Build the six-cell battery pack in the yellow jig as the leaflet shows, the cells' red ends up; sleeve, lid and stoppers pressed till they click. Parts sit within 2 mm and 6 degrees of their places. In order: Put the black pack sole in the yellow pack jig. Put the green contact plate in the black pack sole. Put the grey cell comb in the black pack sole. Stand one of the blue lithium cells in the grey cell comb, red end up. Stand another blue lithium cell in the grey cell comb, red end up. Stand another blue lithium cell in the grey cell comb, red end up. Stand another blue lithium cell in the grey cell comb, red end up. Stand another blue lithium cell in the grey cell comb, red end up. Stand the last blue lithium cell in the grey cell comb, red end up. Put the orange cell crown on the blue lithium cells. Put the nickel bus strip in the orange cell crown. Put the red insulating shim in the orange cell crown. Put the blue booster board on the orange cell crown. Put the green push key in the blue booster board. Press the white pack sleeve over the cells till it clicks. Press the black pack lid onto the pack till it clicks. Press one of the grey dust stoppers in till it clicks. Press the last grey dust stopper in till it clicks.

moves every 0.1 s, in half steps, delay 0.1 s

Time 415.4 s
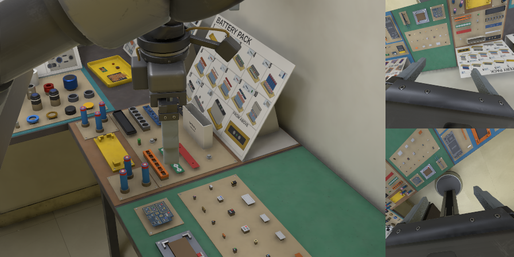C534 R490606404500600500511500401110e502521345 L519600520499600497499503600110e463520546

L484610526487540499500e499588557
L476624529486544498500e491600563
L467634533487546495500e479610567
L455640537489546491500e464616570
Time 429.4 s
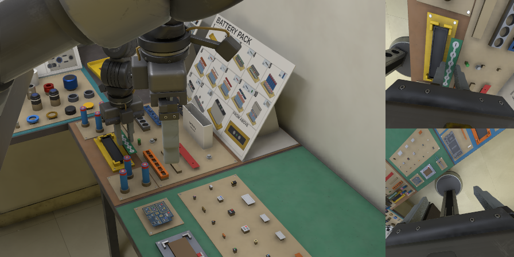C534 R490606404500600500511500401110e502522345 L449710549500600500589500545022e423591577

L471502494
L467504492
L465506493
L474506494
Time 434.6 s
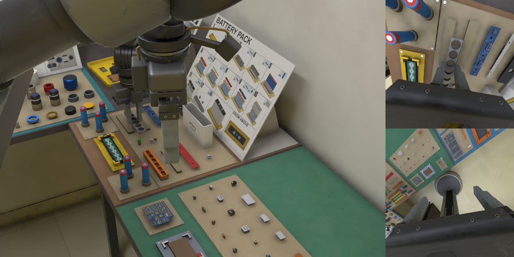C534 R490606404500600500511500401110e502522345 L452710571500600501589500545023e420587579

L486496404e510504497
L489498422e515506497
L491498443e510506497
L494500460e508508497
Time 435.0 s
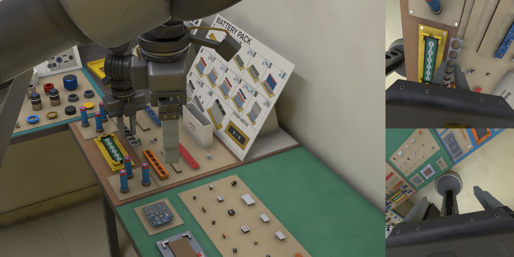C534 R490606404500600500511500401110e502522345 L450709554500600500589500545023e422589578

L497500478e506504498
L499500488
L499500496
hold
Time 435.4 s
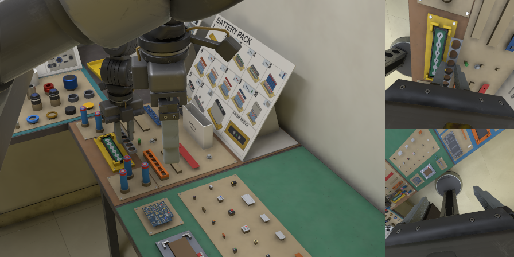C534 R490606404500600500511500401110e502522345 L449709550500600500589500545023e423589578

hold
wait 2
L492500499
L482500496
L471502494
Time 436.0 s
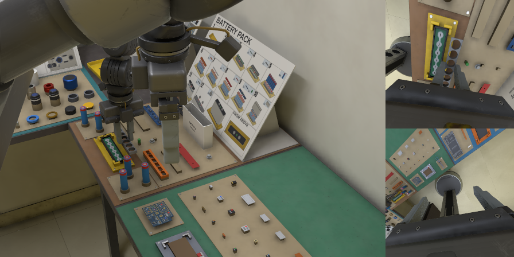C534 R491606404500600500511500401110e502522345 L448709549500600500589500545023e422589578

L465504493
L467504494
L473506492
L484508494
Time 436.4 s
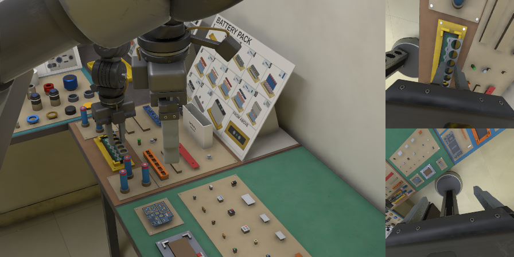C534 R490606404500600500511500401110e502522345 L442710548500600500589500545023e419589578

L490510497
L497512500
L497514500
L499512498
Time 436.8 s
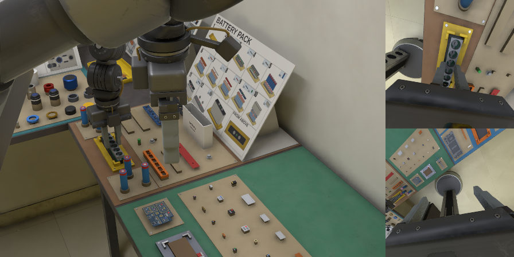C534 R491606404500600500511500401110e502522345 L440712547500600500589500545023e420591578

L500510500
L500506500
hold
hold
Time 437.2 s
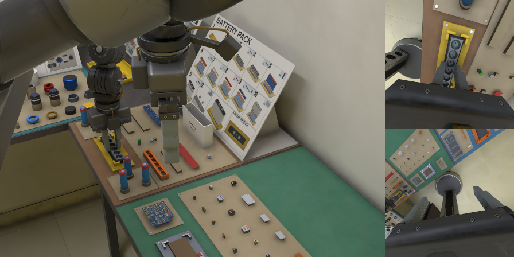C534 R490606404500600500511500401110e502522345 L440714547500600500589500545023e420592577

L500500500500500500510
L500500500500500500507
hold
hold
L500496500
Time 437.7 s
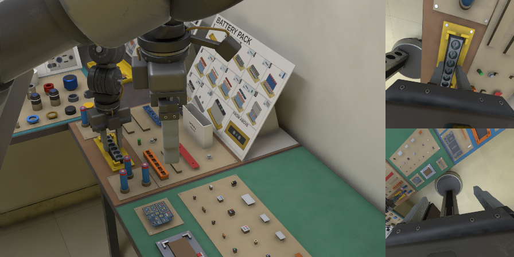C534 R490606404500600500511500401110e502522345 L440714547500600500589500545030e420592577

L500488497
L506476488
L515468472
L524464451
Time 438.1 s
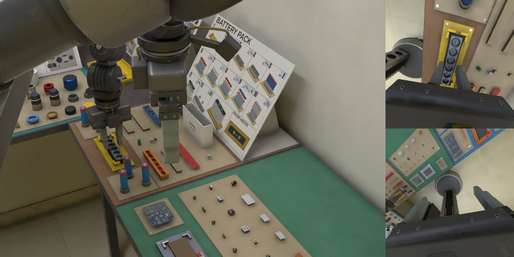C534 R490606404500600500511500401110e502522345 L441710545500600500589500546030e420590578

L535460429
L543458416e561508486
L544460413
L539464423
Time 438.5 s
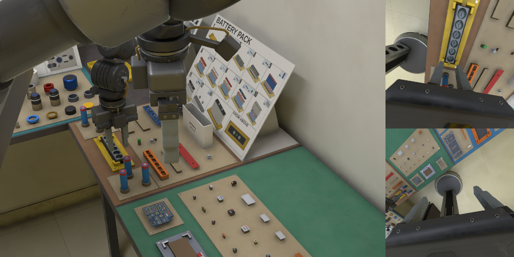C534 R490606404500600500511500401110e502522345 L449702530500600500589500545030e430592575

L531472436
L522490455
L514512471
L507530485
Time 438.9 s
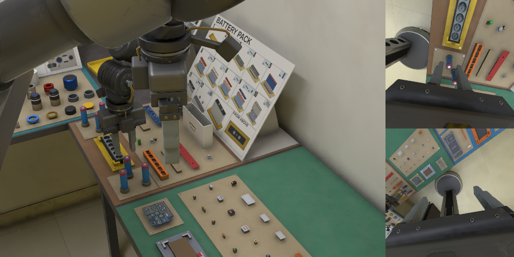C534 R490606404500600500511500401110e502522345 L454699520500600500589500545030e440595571

L502540496
L500536500
L500524500
L502512499
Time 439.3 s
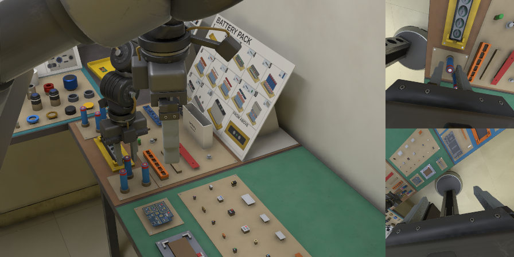C534 R491606404500600500511500401110e502522345 L454706519500600500589500545030e441599569

L499504498
hold
hold
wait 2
L500500500500500500481
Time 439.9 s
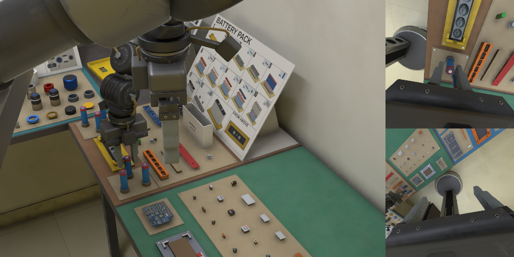C534 R490606404500600500511500401110e502522345 L454707519500600500589500545030e441600569

hold
hold
hold
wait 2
L500494500
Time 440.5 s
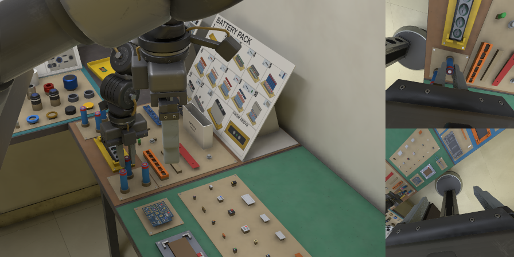C534 R490606404500600500511500401110e502522345 L454707519500600500589500545017e441600569

L500486500500500500490
L496478508
L489472520
L477474541
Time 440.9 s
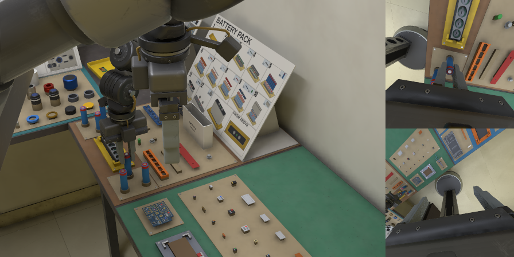C534 R491606404500600500511500401110e502522345 L453703521500600500589500545017e439597571

L468480562
L461488577
L461490579
L464492570499500498500
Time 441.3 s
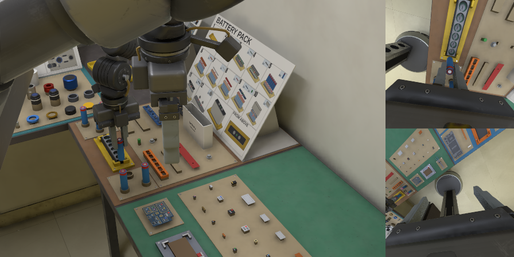C534 R490606404500600500511500401110e502522345 L446700535500600500589500545017e425589577

L474494553
L481496536
L492496520
L495498511
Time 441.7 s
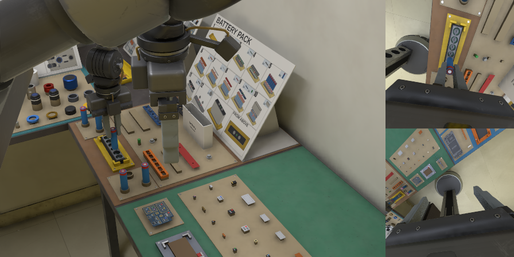C534 R490606404500600500511500401110e502522345 L442699543500600500589500545017e416585580

hold
L498500501
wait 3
L498500504
L496502508
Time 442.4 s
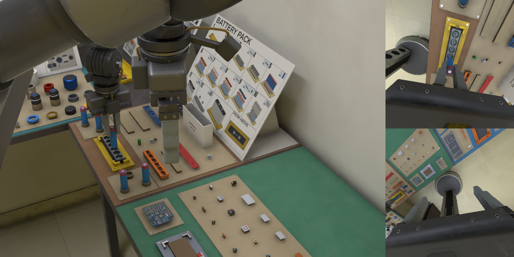C534 R490606404500600500511500401110e502522345 L442699544500600500589500545017e415584580

L496506508
L496510505
L498514501
L500514500
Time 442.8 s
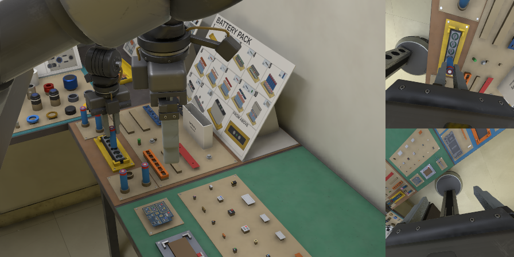C534 R490606404500600500511500401110e502522345 L441701545500600500589500545017e415585580

L502514499e515506497
L499514498
L500510500
L498508501
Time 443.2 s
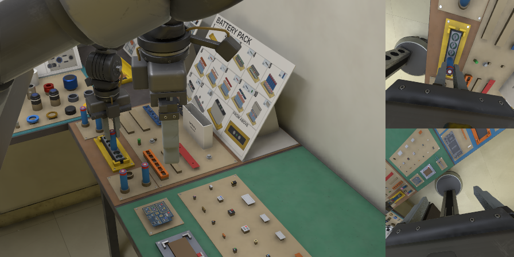C534 R491606404500600500511500401110e502522345 L441704545500600500589500545017e417586579

hold
hold
L500500500500500500512
hold
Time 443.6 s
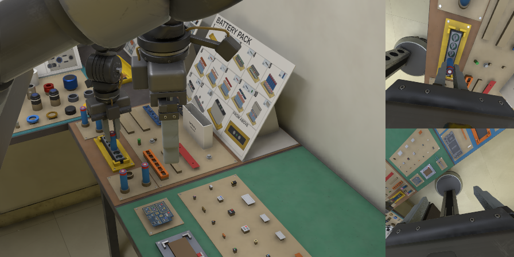C534 R490606404500600500511500401110e502522345 L441704545500600500589500545017e418586579

hold
hold
hold
L499492498
L500480497
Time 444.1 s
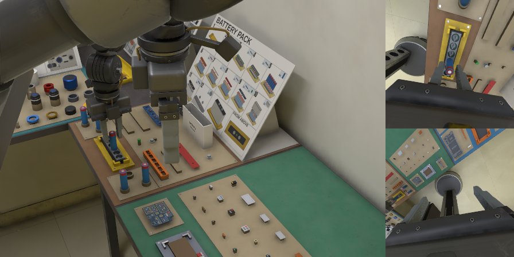C534 R490606404500600500511500401110e502522345 L441704545500600500589500545029e417586579

L504466495
L507460490
L520468473
L535482456
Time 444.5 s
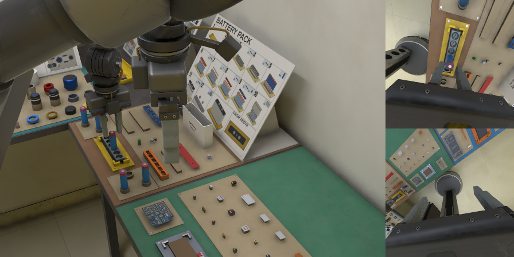C534 R490606404500600500511500401110e502522345 L442698544500600500589500545029e416583580

L550496433
L563502419
L570502409
L570500409e618538448
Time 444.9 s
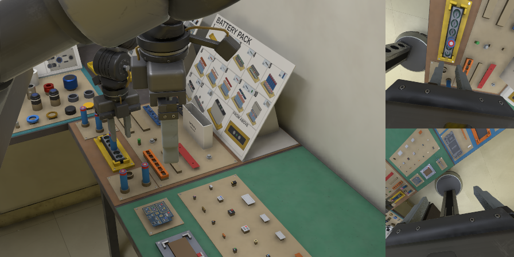C534 R490606404500600500511500401110e502522345 L452697530500600500589500545029e433591575

L561500417
L552504429
L536516450
L524530468
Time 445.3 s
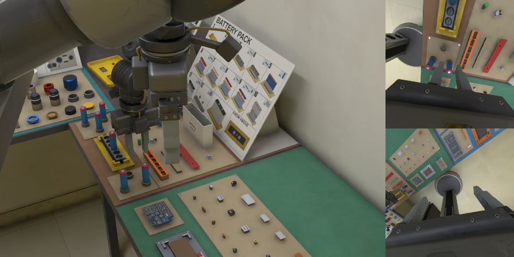C534 R491606404500600500511500401110e502522345 L464697514500600500589500545029e451597565

L510540486
L504542495
L498534501
L500520500
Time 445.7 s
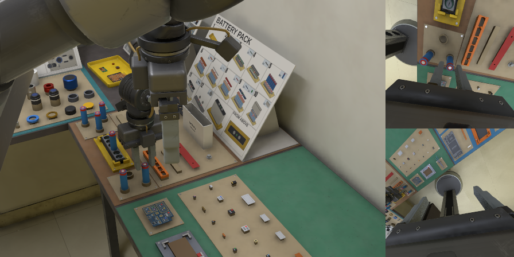C534 R490606404500600500511500401110e502522345 L466705511500600500589500545029e452602562

hold
L500502500
hold
hold
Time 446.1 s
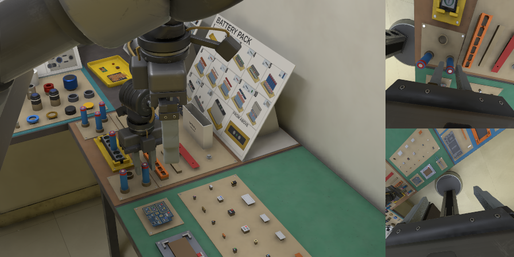C534 R491606404500600500511500401110e502522345 L466707512500600500589500545029e452602562

hold
L500500500500500500482
hold
hold
hold
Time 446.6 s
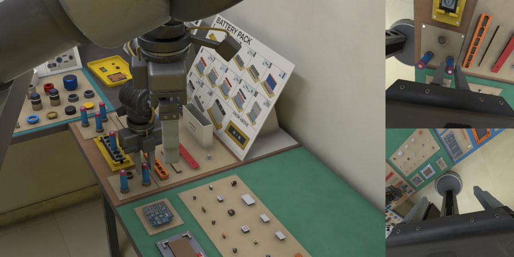C534 R490606404500600500511500401110e502522345 L466707512500600500589500545017e452602562

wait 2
L500494500
L498486501500500500490
L495478506
L488474514
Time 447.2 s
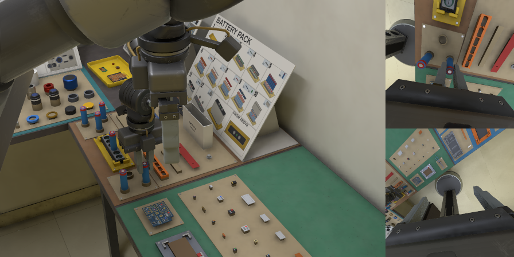C534 R491606404500600500511500401110e502522345 L466705512500600500589500545017e451601563

L473476531
L460482548
L447488564e432466543
L438492576
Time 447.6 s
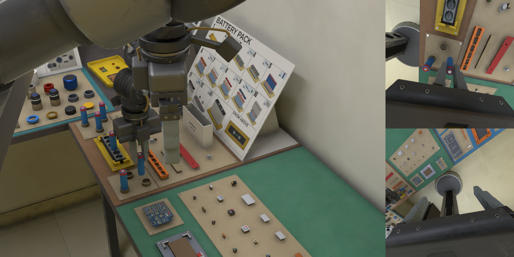C534 R491606404500600500511500401110e502522345 L461701519500600500589500545017e442596570

L437492577
L441492569
L452492556
L464494543
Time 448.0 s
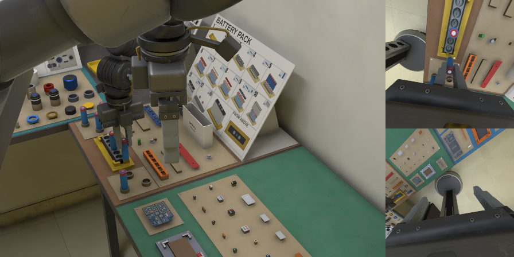C534 R490606404500600500511500401110e502522345 L449699533500600500589500545017e425589577

L476498529
L487498516
L496498508
hold
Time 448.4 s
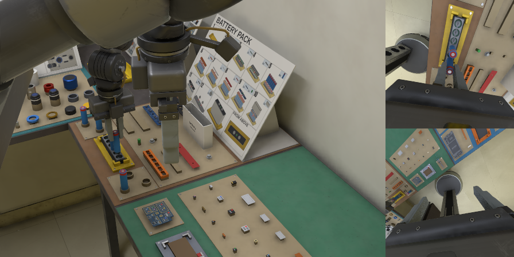C534 R490606404500600500511500401110e502522345 L444699538500600500589500545017e420586579

L500500500
hold
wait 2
L498502504
L496504508
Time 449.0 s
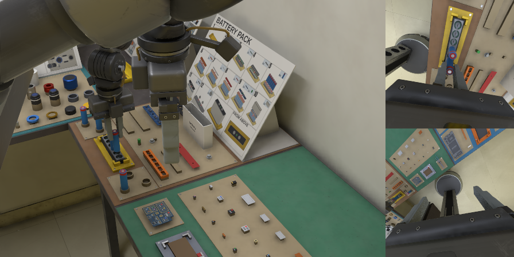C534 R490606404500600500511500401110e502522345 L444699539500600500589500545017e420586579

L494506509
L496510505
L497512502
L500514500
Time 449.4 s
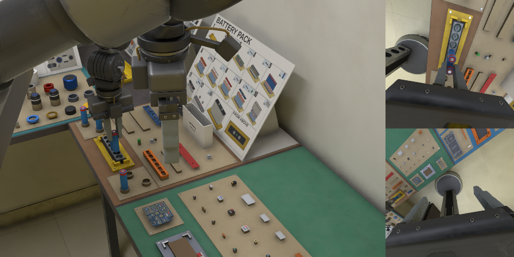C534 R490606404500600500511500401110e502522345 L443701540500600500589500545017e420587579

L502514499
L500514500
L498512501
L500508500
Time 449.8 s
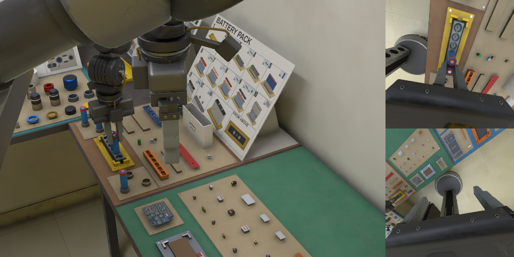C534 R491606404500600500511500401110e502522345 L443704540500600500589500545017e421588578

hold
hold
L499502498500500500512
hold
hold
